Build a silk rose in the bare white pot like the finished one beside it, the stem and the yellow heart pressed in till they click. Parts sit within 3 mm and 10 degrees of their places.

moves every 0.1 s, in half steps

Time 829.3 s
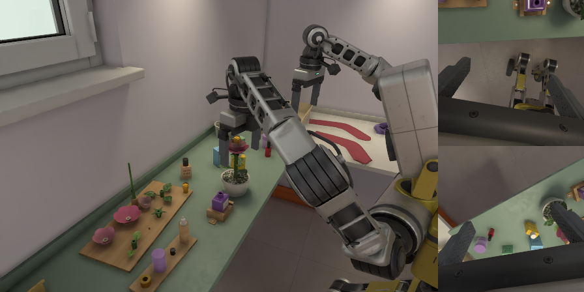C528 R568581478500600500432500427110e631561474 L515592419500600500568500573110e543566359

hold
R500498500 L500498500
R500490500e500490500 L500490500e500490500
R500480500e500478500 L500480500e500478500
R500470500e501468501 L500470500e500468500
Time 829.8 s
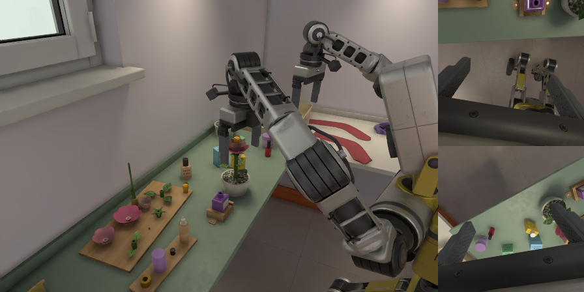C528 R568578478500600500432500427110e631559474 L515589419500600500568500573110e543564359

R500462500e500462500 L500462500e500462500
R500454500e497460497 L500454500e500458503
R500450500e495456485 L500448500e502456504
R500452500e496456483 L500452500e502456504
R500456500e500458492 L500458500e500458500
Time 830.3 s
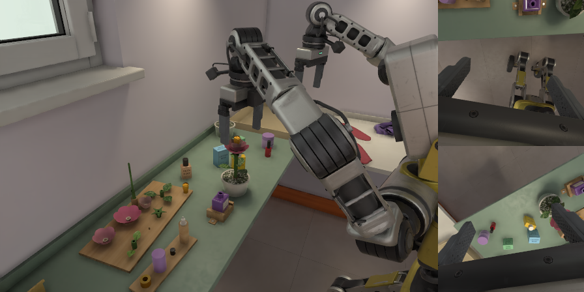C528 R568565478500600500432500427110e630548472 L515576419500600500568500573110e543553360

R500460500e500458497 L500460500e500460500
R500462500e500460506 L500462500e499460499
R500460500e500460503 L500460500e499460499
R500458500e500458497 L500458500e500458500
R500460500e500460503 L500460500e500458500
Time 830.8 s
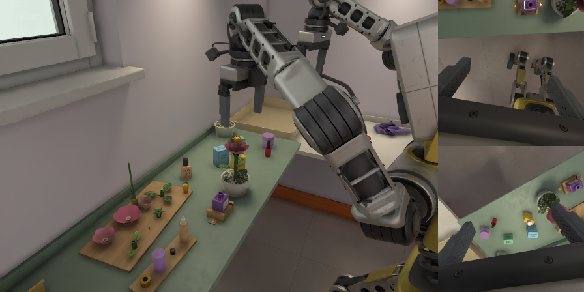C528 R568554478500600500432500427110e630536472 L515565419500600500568500573110e543541360

R500460500e500460500 L500460500e500460500
R500462500e500460500 L500462500e500460500
R499458499e500458494 L500460500e500460500
R500458500e498458496 L500458500e500458500
R500460500e502460507 L500460500e499460499
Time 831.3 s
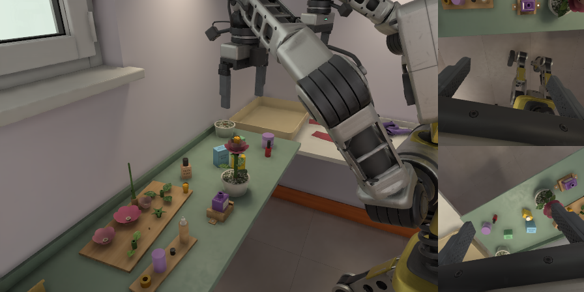C528 R568543478500600500432500427110e630525471 L515554419500600500568500573110e543530360

R500460500e500460503 L500460500e500458500
R500460500e501460501 L500460500e500458500
R500458500e500458500 L500458500e500460500
R500458500e500458497 L500458500e500458500
R500460500e500458500 L500460500e500458500
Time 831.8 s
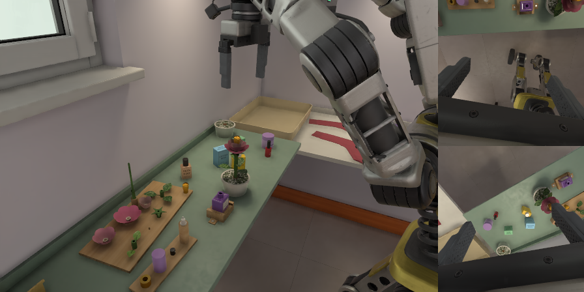C528 R568531478500600500432500427110e630514472 L515543419500600500568500573110e543519360

R500460500e501460501 L500460500e500460500
R500464500e501462511 L500462500e499460499
R500470500e505462518 L500470500e497462495
R499482501e506470514 L500482500e497474495
R500492500e503486503 L500492500
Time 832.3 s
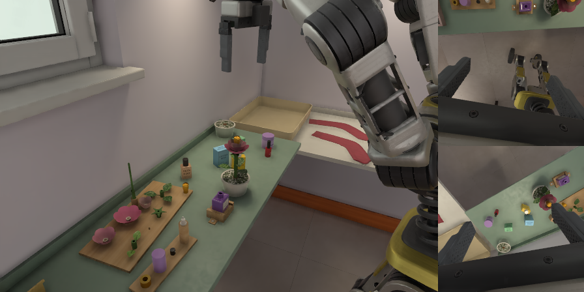C528 R568524478500600500432500427110e631504474 L515535419500600500568500573110e543509359

Re500498500
hold
hold
hold
R500498500 B501500503
B504500510
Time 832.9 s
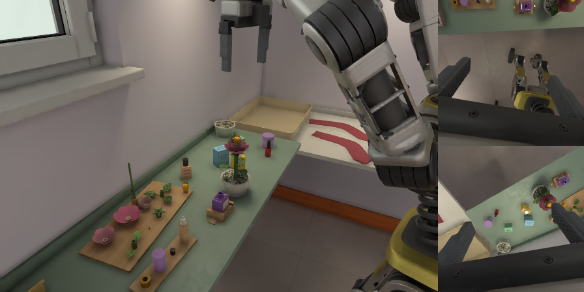C528 R568524478500600500432500427110e631503475 L515535419500600500568500573110e543509359

B507500520
B510500529
L499500499 B513501537
R499500499 B515501544
L497500497 B518501551
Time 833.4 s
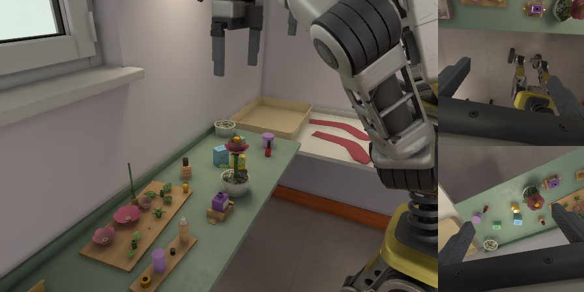C528 R555524473500600500441500419110e618503477 L509535408500600500559500581110e544509352

R499500499 B520501558
B522501565
R499500499 B524501570
L501500499 B525502574
R499500499 B526502577
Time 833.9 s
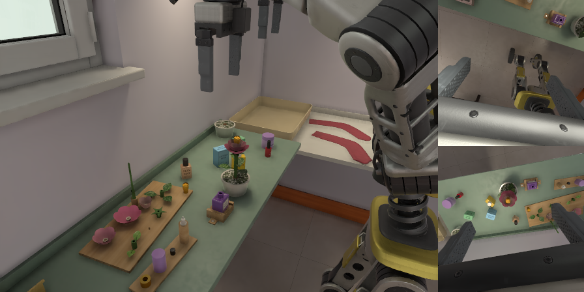C528 R530524458500600500463500407110e590504478 L502535383500600500537500593110e550509338

B527502579
B528502581
B528502581
B528502581
B528502580
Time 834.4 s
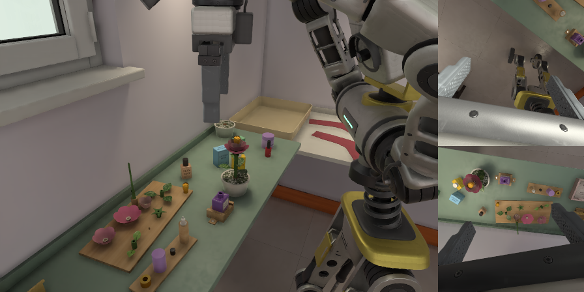C528 R505524432500600500493500400110e557504469 L502535352500600500507500600110e561509323

B527502577
B525502574
B524502570
B522501565
B520501558
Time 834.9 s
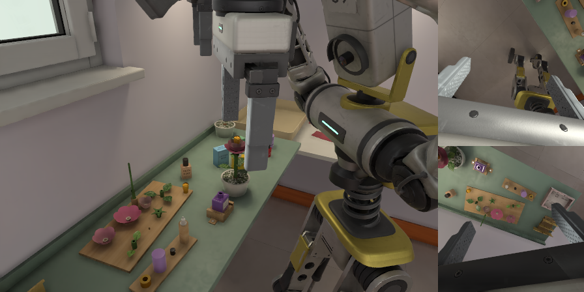C528 R491524402500600500521500402110e530504452 L509535325500600500479500598110e574509314

B518501552
B516501545
L500500500 B513500537
R500500503 B510500529
B507500520
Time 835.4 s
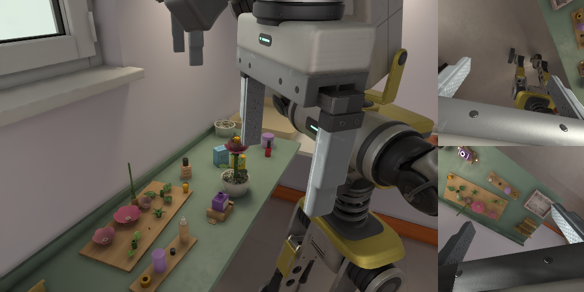C528 R487524384500600500536500407110e518504440 L517535311500600500464500593110e583509310

L499498501 B504500511
L499500501
hold
hold
hold
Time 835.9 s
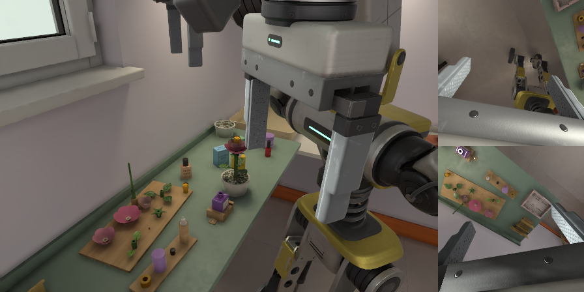C528 R487524383500600500538500407110e516504438 L518535310500600500462500593110e584509310

R500500500
hold
hold
R492516512500518503500
R484532521499538504500
R478540531497552506500
